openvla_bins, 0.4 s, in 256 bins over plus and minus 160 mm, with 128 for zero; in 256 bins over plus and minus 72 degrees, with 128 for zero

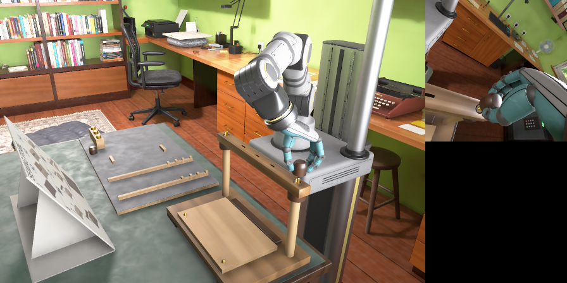R 183 51 732, 0 91 42, 100 -3 7, 22, tips 12 22 104, 20 56 105, 5 57 105. Base. Camera 620, 0 -91 -42

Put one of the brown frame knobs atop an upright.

125 131 129 131 128 128 23 128 128 128 128 128 128 128 128 128 128 128 128
